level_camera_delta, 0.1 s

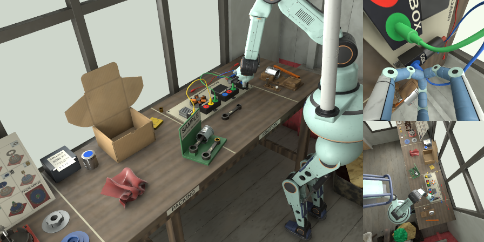R 242 877 1578, 0 67 74, 5 -74 67, 1, tips 0 -7 130, 8 3 133, -9 3 133. Base. Camera 947, -6 58 81, 99 11 0

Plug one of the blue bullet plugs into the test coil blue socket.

R499498500500500500499t500503498i488495492m511497491 B500500500
